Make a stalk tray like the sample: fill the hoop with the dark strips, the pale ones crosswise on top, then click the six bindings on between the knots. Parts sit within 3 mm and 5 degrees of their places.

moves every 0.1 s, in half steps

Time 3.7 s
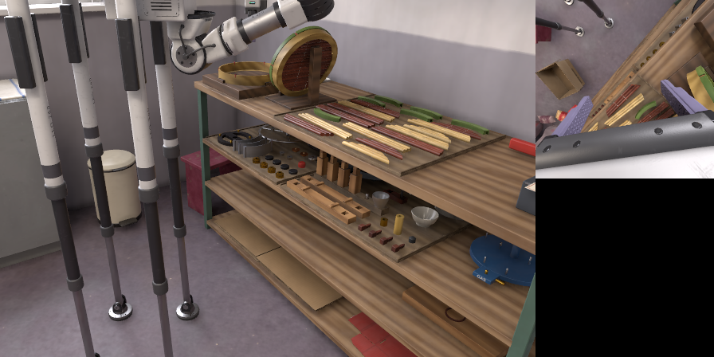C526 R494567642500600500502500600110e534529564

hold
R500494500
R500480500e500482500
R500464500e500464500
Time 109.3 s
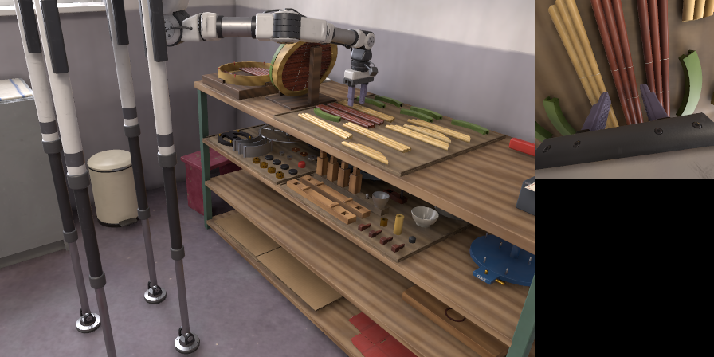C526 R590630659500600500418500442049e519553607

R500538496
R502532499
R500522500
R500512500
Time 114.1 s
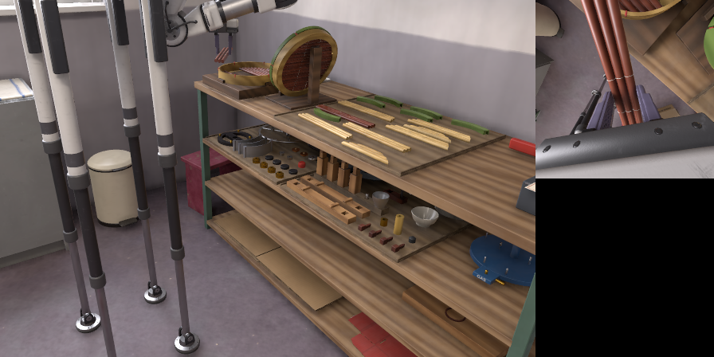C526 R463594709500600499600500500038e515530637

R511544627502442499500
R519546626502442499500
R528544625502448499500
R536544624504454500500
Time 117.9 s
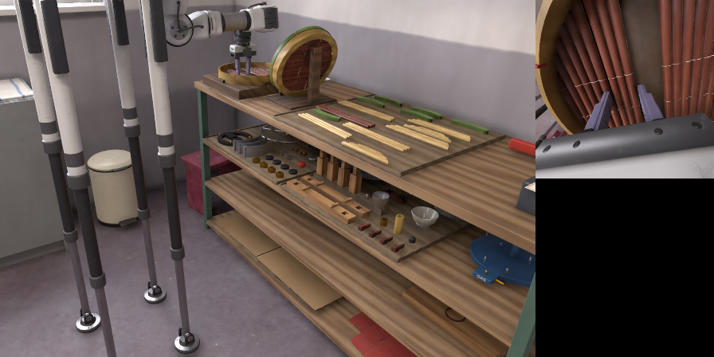C526 R480626762500600500582500557042e503555676

R500476500
R500462500
R499456498
R500452500
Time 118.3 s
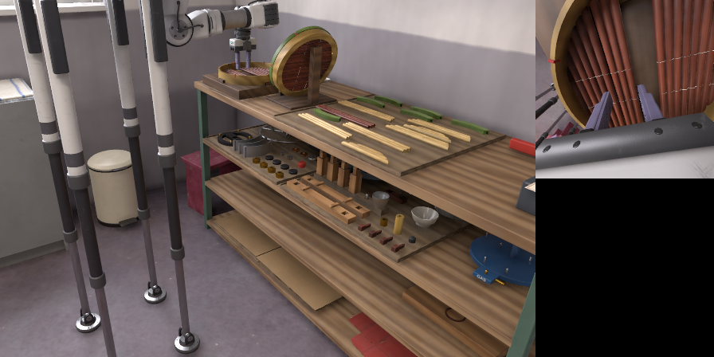C526 R480620762500600500582500557042e503551676

R496454495500500500508
R479460470
R459472437
R452480403
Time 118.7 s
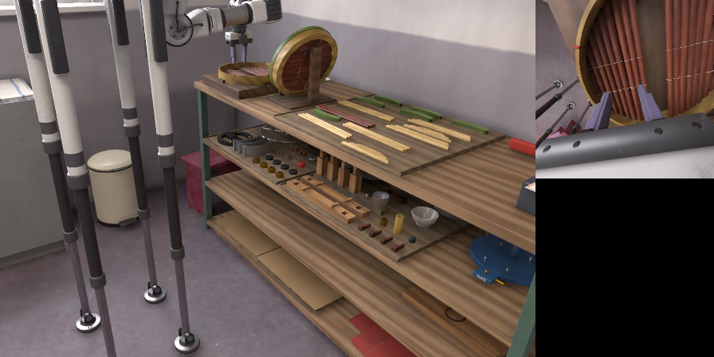C526 R474611754500600501582499557049e506546672

R453486381e542488422
R465494367498500501500
R476498363
R490502361
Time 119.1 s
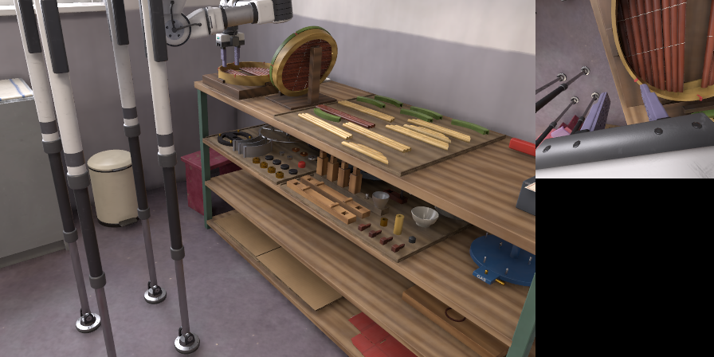C526 R468610731500600501582499557050e514544654

R501502361
R515502362
R525500362
R540502365
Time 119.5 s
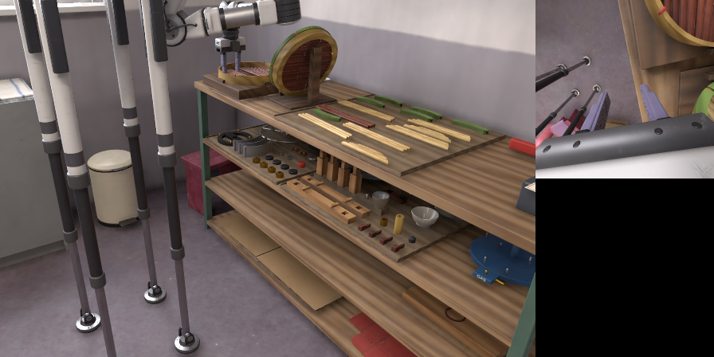C526 R471610700500600501582499557050e519542629

R550502369
R561502375
R570500380498498501500
R580500389e445514341
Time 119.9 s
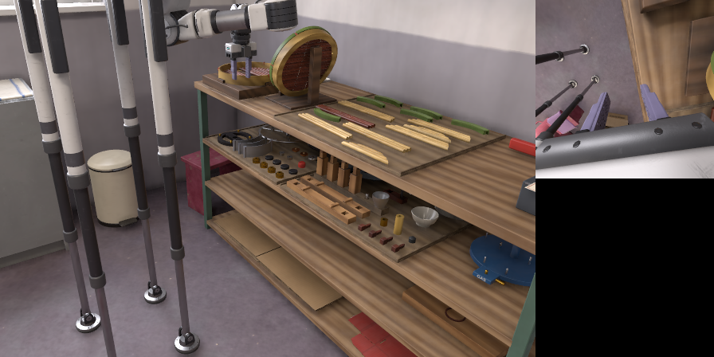C526 R484610676500600501582500557050e515542595

R589500396
R599502405
R607500413
R616500424
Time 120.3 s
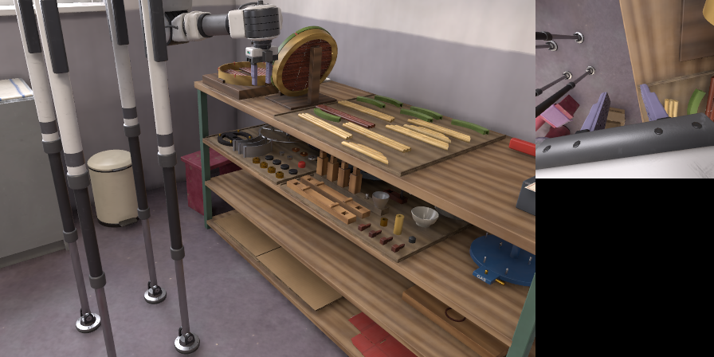C526 R504610657499600500582500558050e501544569

R620500433
R627500446
R631502455
R636504468
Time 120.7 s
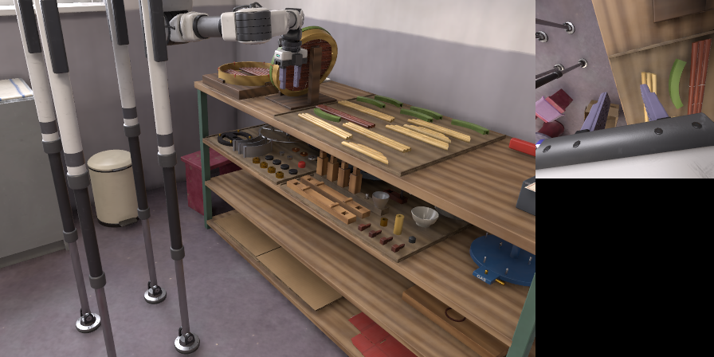C526 R526610646499600500582501558050e496546562

R636510479501500497500
R638518493
R636526505
R631534520
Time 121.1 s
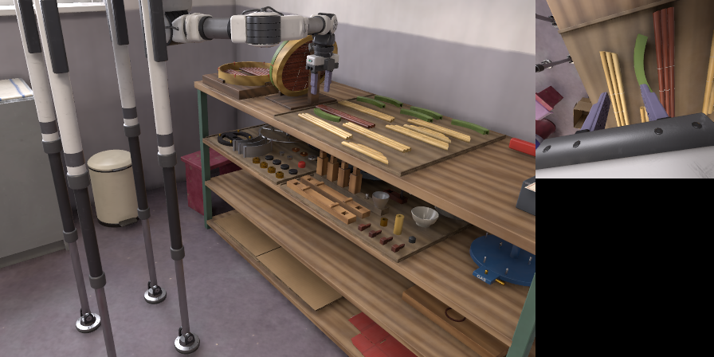C526 R556614643499600501582501558050e502549570

R625544531
R604550537
R581552538
R550544531
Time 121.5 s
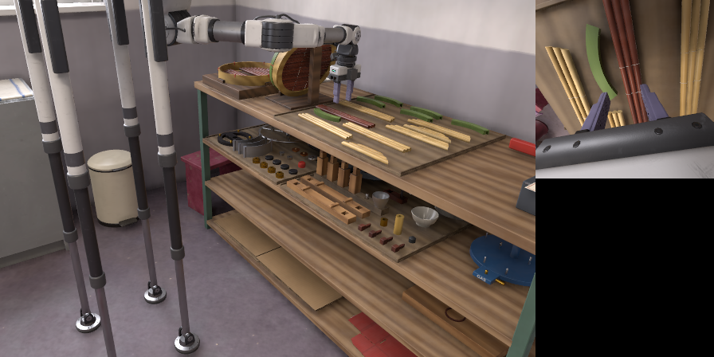C526 R576624649499600500582501558050e512555585

R525536520
R509520511
hold
hold
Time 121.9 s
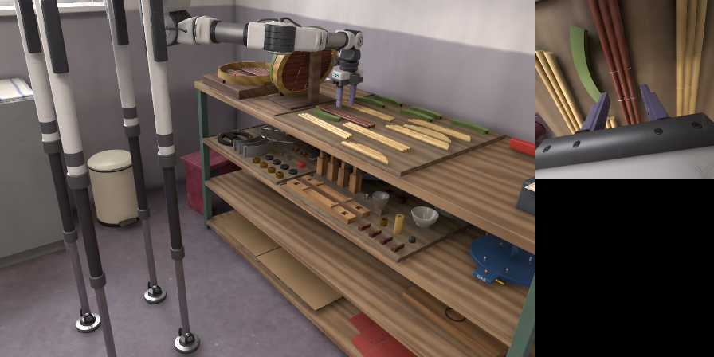C526 R578628651500600500582500558050e514558590

hold
hold
hold
R499514498
R497528497
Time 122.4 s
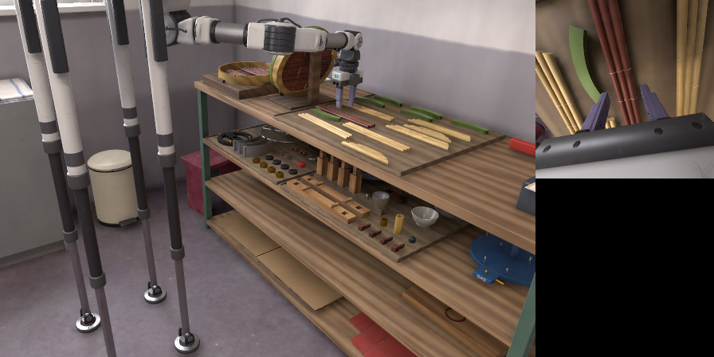C526 R578629651500600500582500558050e514558589

R497538497
R500536500
R500530500
R500522500
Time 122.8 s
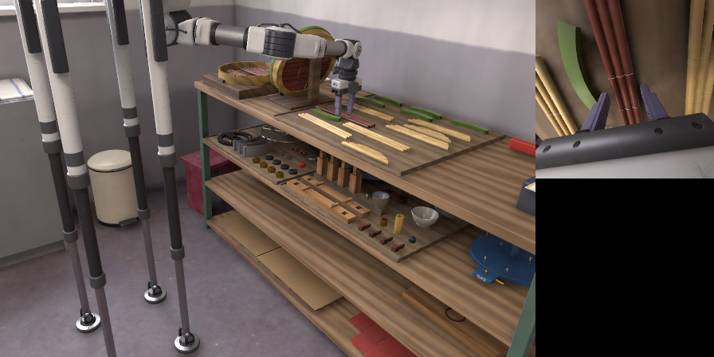C526 R577635651500600500582500558050e514562590

R500512500
hold
hold
R500500500500500500479
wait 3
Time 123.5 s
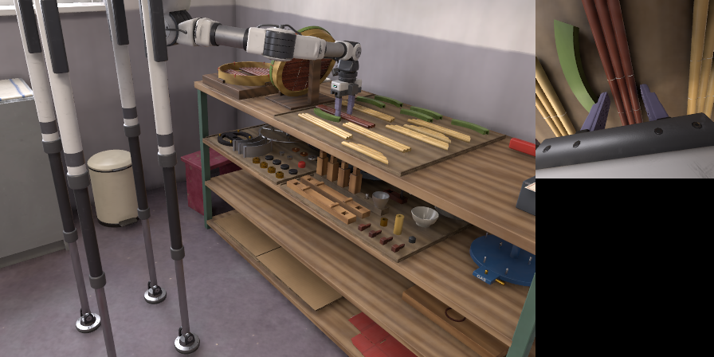C526 R577637651500600500582500558049e514562590

hold
hold
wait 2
R500486500
R500472500
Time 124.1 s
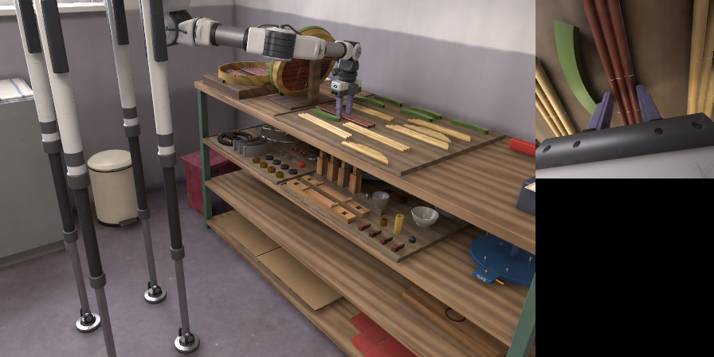C526 R577636651500600500582500558038e514562590

R500452500
R495442498
R475436486e487472469
R450436473
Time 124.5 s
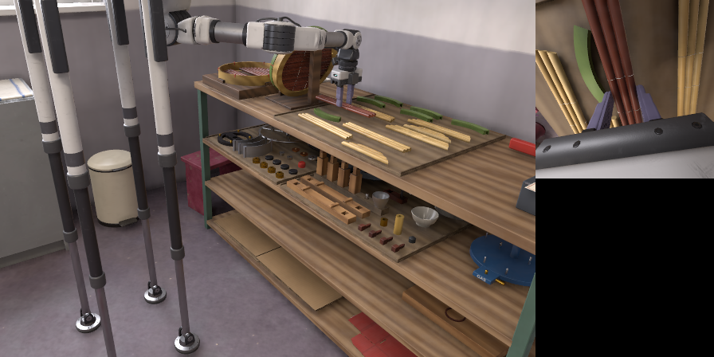C526 R576626650500600500582500558038e513556587

R419436466
R396436467
R379442474
R374450483
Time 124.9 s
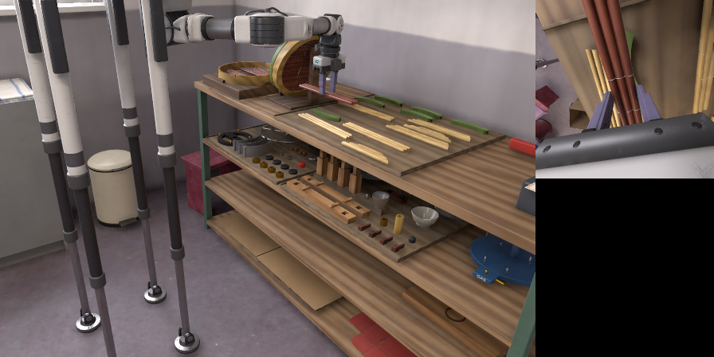C526 R560614645501600500582499558038e504549571

R370456495499500503500
R369462506
R367468518
R367476529e483484485
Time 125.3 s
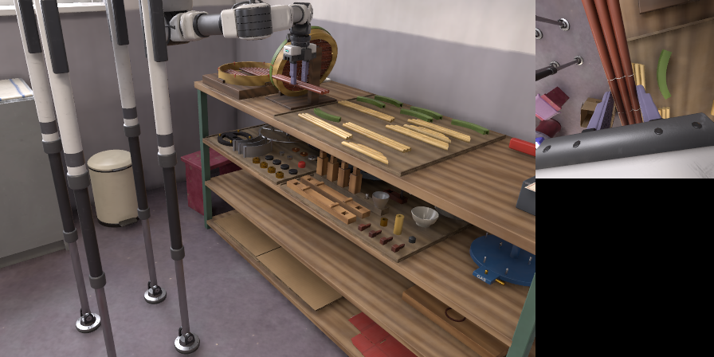C526 R531604645501600500582499558038e495543562

R370480541e499486503
R374484552
R379488563499500503500
R385490573
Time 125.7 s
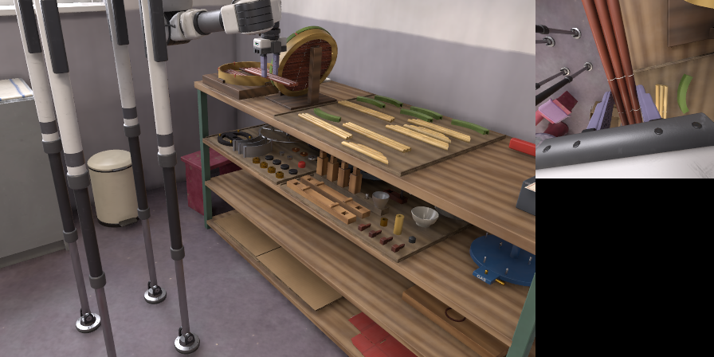C526 R508601653501600500582499557038e498539566

R392492583
R400494593
R408498603
R418502611
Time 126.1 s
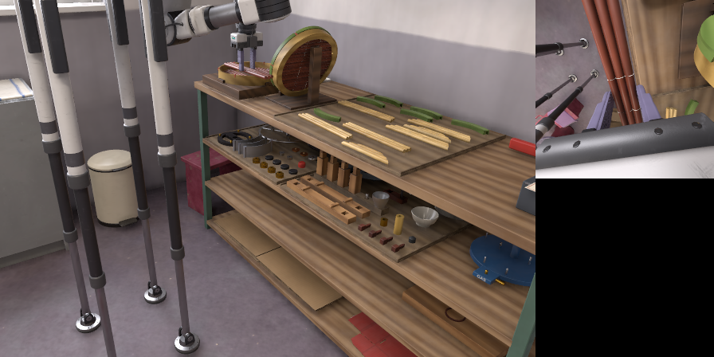C526 R485600673500600499582500557038e510533588

R429504618
R441506624
R454510629502502499500
R464512634
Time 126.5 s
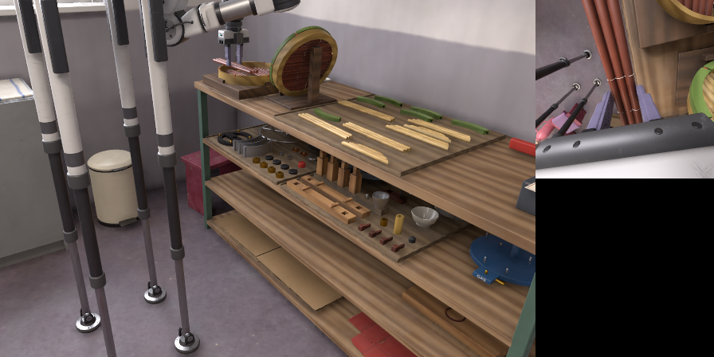C526 R473601698500600499582500557038e517530621

R478514635e497520640
R489516636e487524631
R501518638503500501500
R511518638
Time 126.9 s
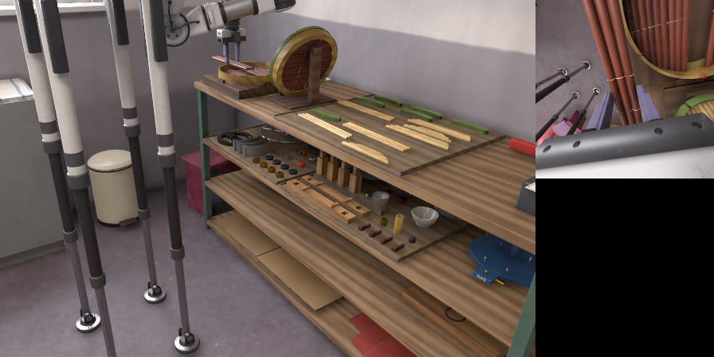C526 R470604725500600499582500557038e514534648

R523520635
R535520633
R548522627
R558524619
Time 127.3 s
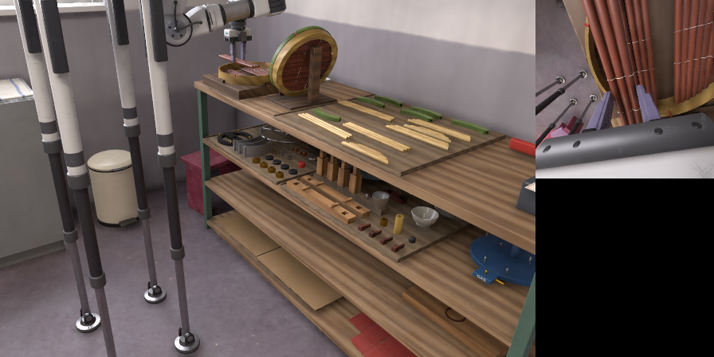C526 R477608751500600499582501557038e507540668

R562526602
R559528580
R541528548
R524528521
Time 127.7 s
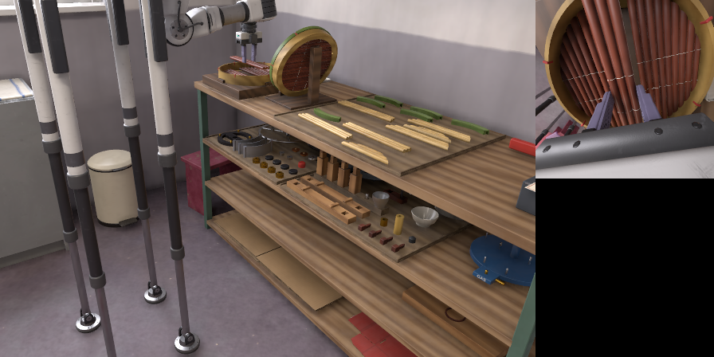C526 R486613766500600499582501557038e500546679

R511518506
hold
hold
hold
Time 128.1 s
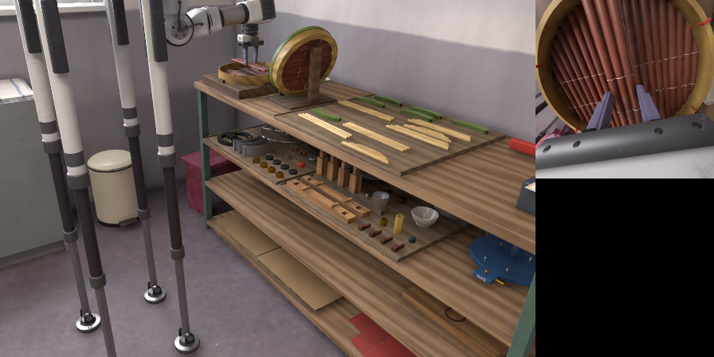C526 R488616768500600500582500557038e500547680

R498502501503500503500
R496504502506502504500
R497510499506502504500
R500514500506500504500
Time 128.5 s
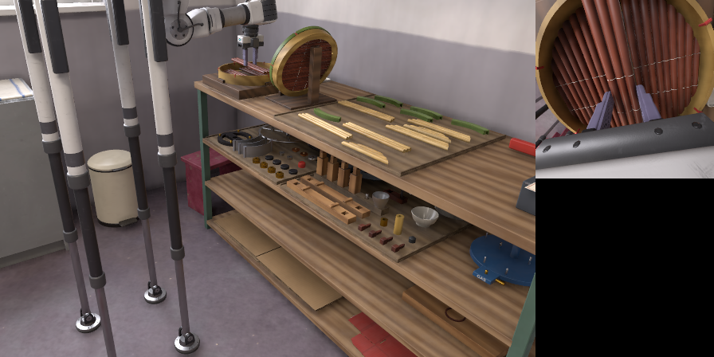C526 R488617768498600503583500556038e501548678

R501514497
R502510495
R503512497497500497500
R504520498493500494500
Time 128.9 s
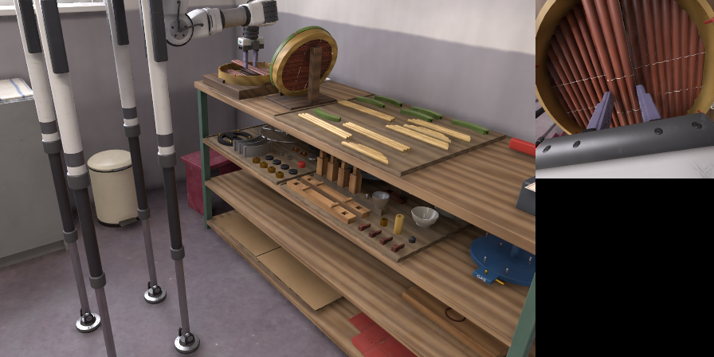C526 R488620767498600503582500557038e502549677

R502532499493500494500
R500536500
R500528500
R500516500
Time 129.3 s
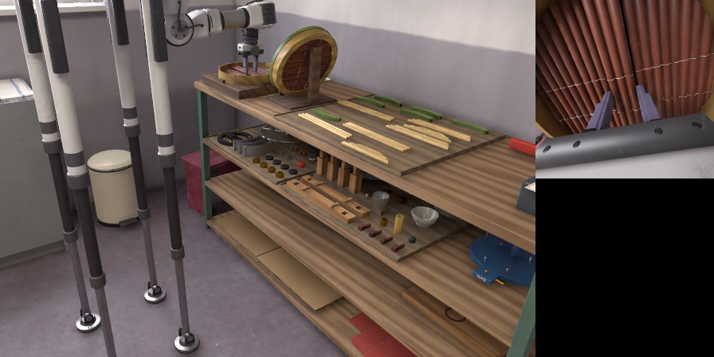C526 R488626767500600501582500557038e501552679

R498506501498500501500
hold
hold
R500500500
hold
R500500500500500500510
R500500500500500500504
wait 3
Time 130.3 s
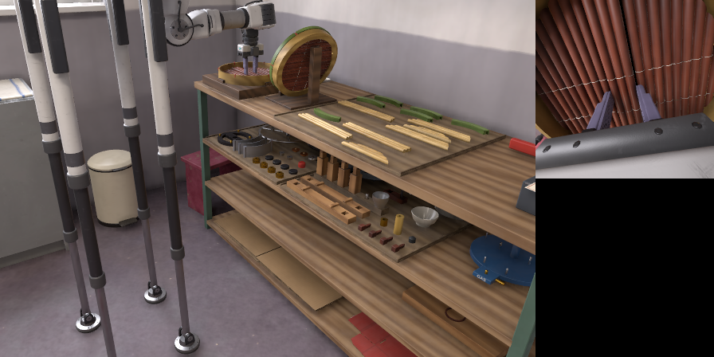C526 R488627767500600500582500557038e500553680

hold
hold
hold
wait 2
R500488500
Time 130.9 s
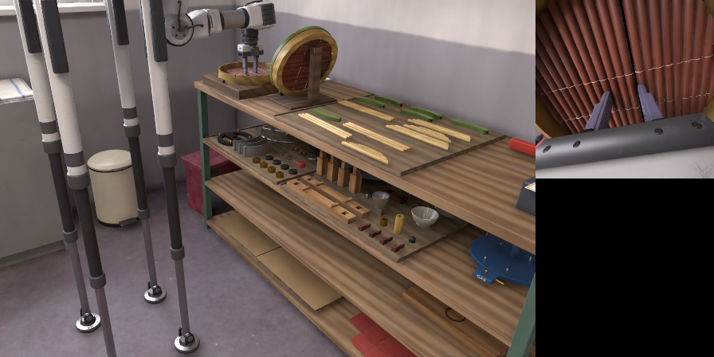C526 R488627767500600500582500557042e500553680

R500476500
R500462500502500499500
R500454500
R500448500
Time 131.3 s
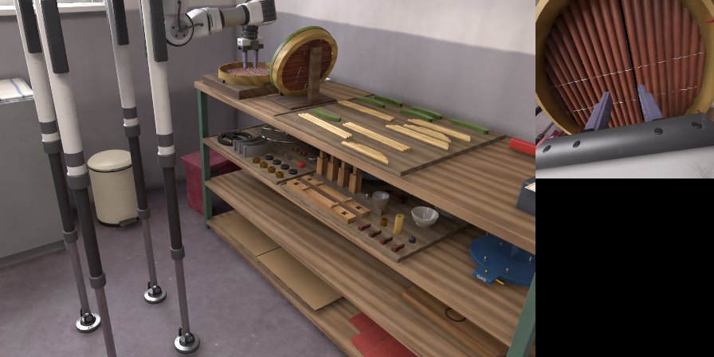C526 R488620767500600501582500557042e501549679

R500450494500500500508
R493454468
R487456436
R481464402
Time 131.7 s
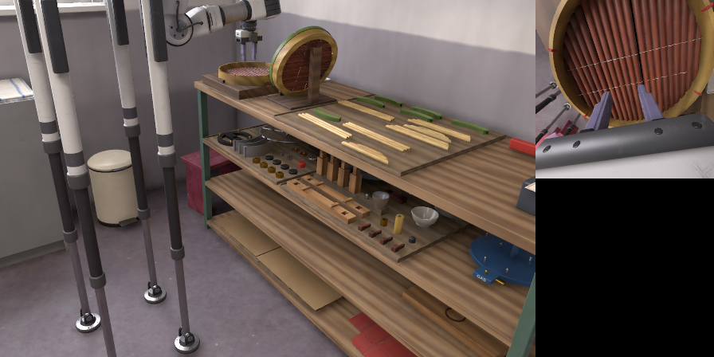C526 R486609759500600501582499557042e504543673

R478474377498500501500
R479482366
R482486362
R486486361
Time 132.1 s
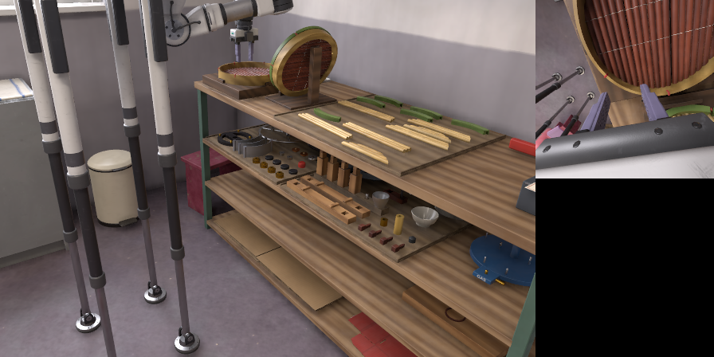C526 R482605733500600501582499557050e513536652

R490486361
R495488362
R499490362
R506490361
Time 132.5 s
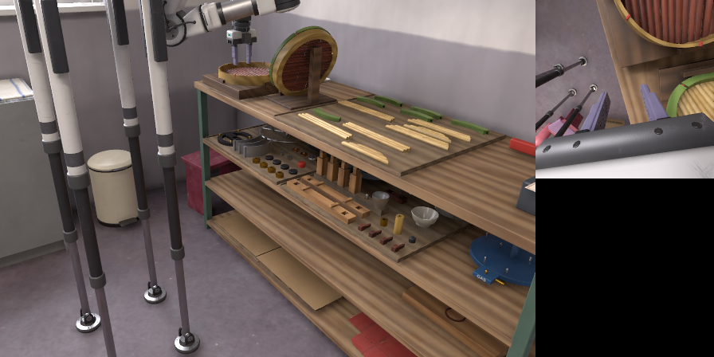C526 R481602705500600501582499557050e517532627

R510490362
R517492363498498501500e476502352
R522492363e462510345
R529494365
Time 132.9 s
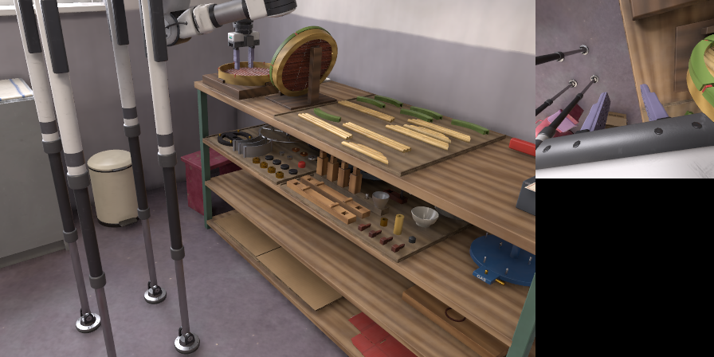C526 R485600678500600501582499557050e513532596

R534496367498500501500
R539498369
R546498371
R553498372
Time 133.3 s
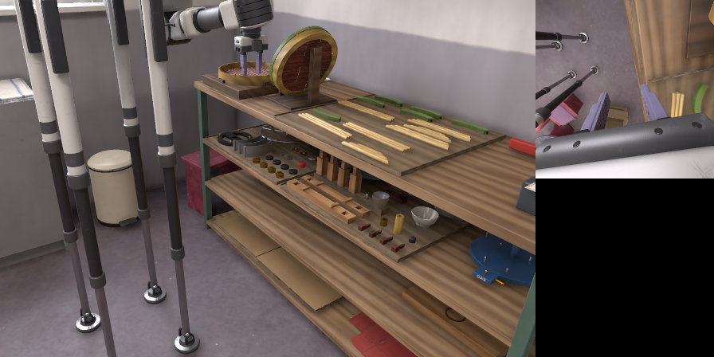C526 R493600651500600501582499557050e496536565

R559500376
R567502379
R573504383
R580504385
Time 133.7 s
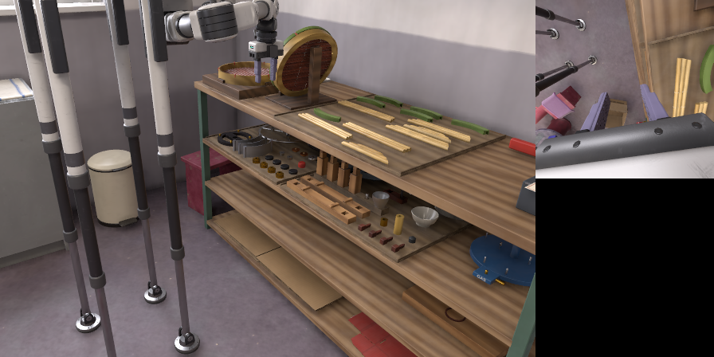C526 R506600627500600501582500557050e474542546

R584506390
R590508394499498498500
R594508398
R600510401
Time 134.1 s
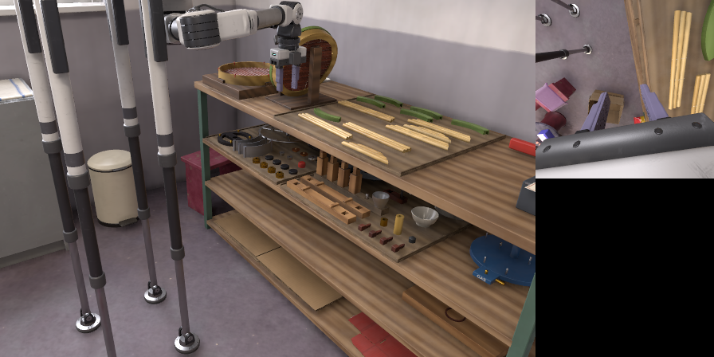C526 R524602606500600501582500558050e464546540

R603512404
R607512408
R609514414
R614516419
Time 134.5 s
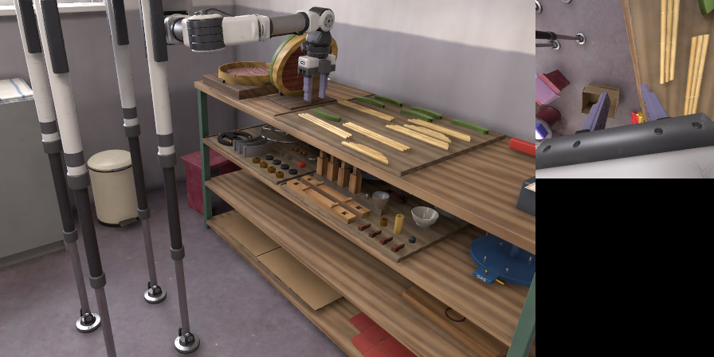C526 R545604588499600501582500558050e467548541

R614518421499500498500
R617524426
R618532430
R616546435
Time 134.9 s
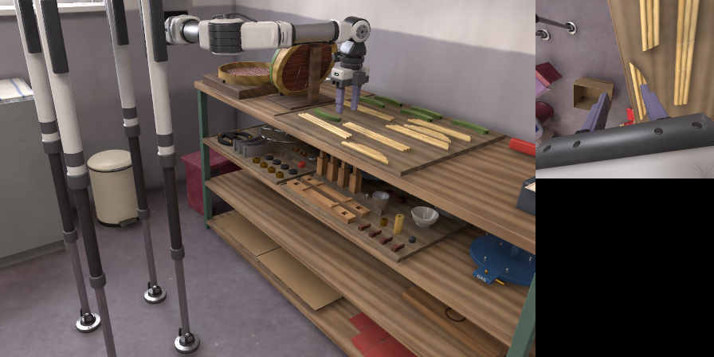C526 R567610573499600501582500558050e480551548

R608558443
R584570457
R560574471
R533564484
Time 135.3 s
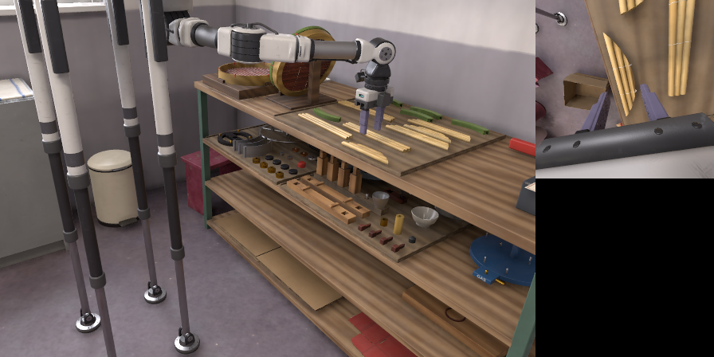C526 R582623565499600501582501558050e493558558

R515548494
R504526498
hold
hold
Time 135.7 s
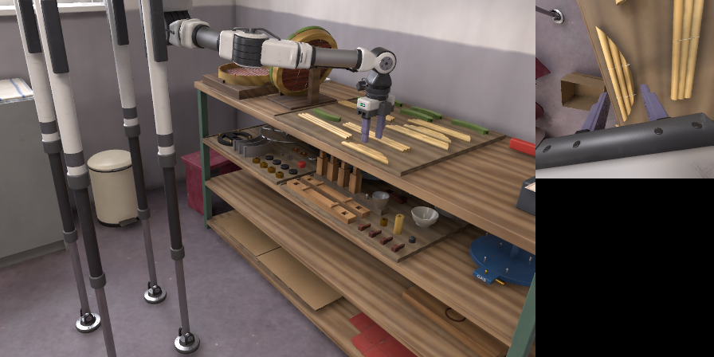C526 R583628564500600500581500558050e494561560

hold
R495514504499502498500
R490528506
R492538506502502499500
R496538502
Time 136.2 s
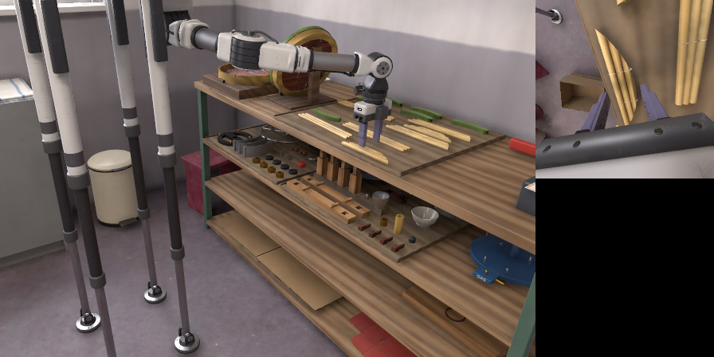C526 R582632565500600500582500557050e493563559

R500532500
R500522500
hold
R500504500
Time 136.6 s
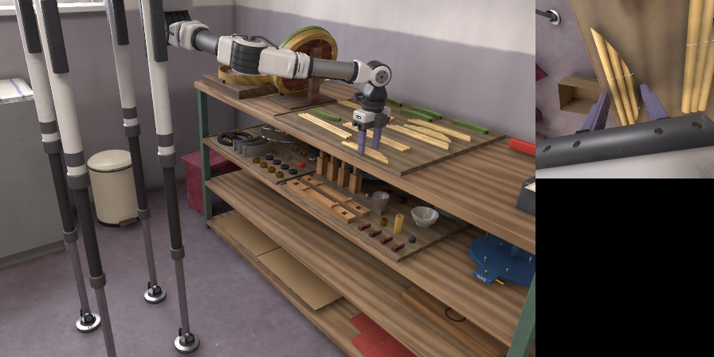C526 R582637565500600501582499557050e493565559

hold
R500502500500500500479
hold
hold
hold
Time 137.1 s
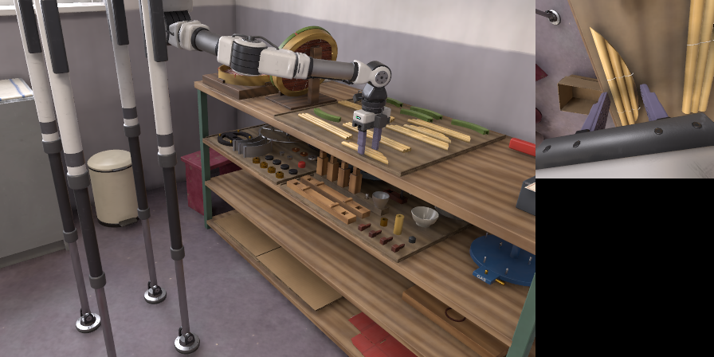C526 R582637565500600501582499557043e493566559

hold
hold
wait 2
R500486500
R500472500498500501500
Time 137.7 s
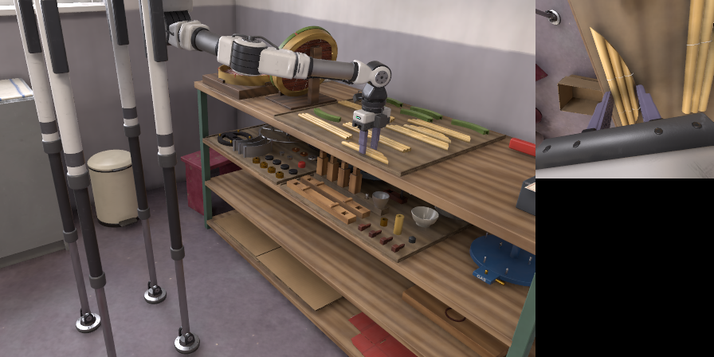C526 R582637565500600501582499557038e493565559

R500452500
R496440500
R477430497
R453426496
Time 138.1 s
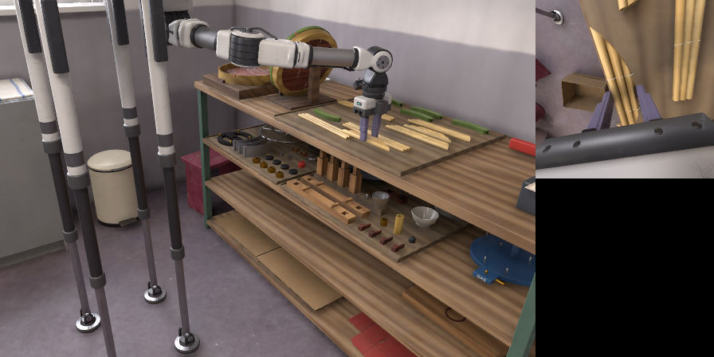C526 R580625565500600500582500557038e491559557

R424420505e434468445
R405418517e421462444
R393426533e418464447
R387436546
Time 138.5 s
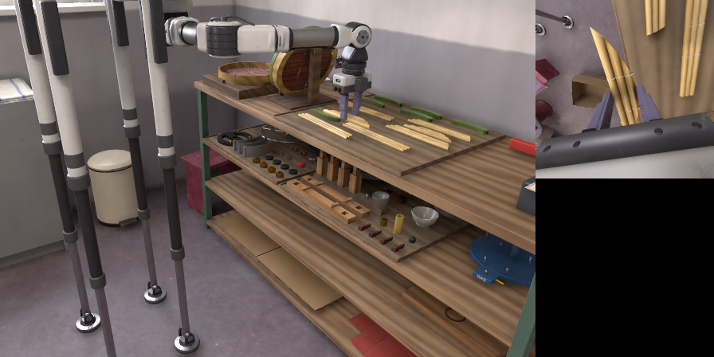C526 R563610568501600499582499557038e476552545

R389440561
R390454569502500504500
R395460580
R398466588
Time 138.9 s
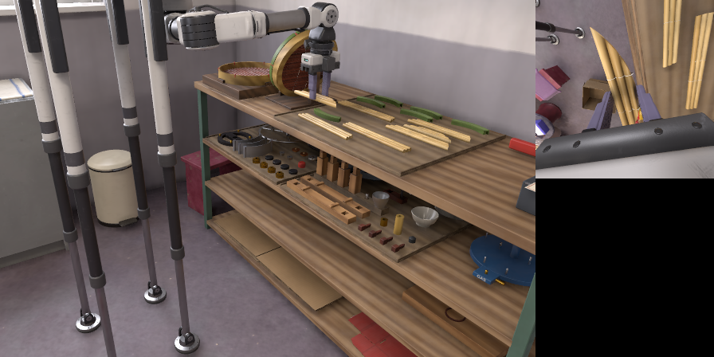C526 R541599582501600499582499557038e462546539

R402472594
R407474599
R411476604
R415478609
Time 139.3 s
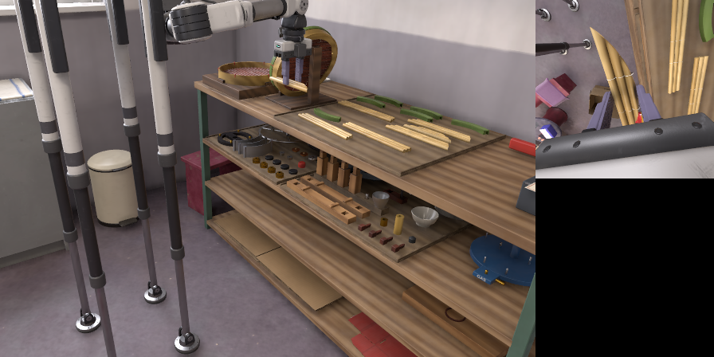C526 R525594599501600500582499557038e459541539

R421482613
R425488617
R430492620501500502500
R435494622
